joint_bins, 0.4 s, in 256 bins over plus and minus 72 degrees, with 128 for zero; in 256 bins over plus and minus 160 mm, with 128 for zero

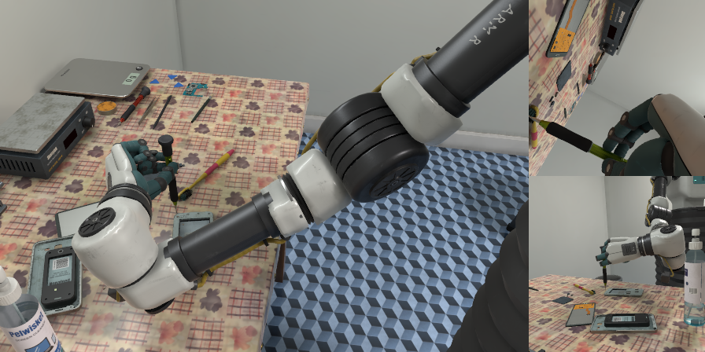R joints 25 20 41 -55 -99 33, 307 -573 128, -91 -35 -23, 36 -93 1, 4, tips 15 37 124, 24 56 125, 6 57 125, -10 37 58, -21 40 53. Torso joints 401. Camera 508 -36 577, -45 -62 -65, -82 58 1

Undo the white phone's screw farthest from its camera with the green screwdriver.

129 128 126 128 128 129 0 128 128 128 128 128 128 128 128 128 128 128 128 128 128 128 128
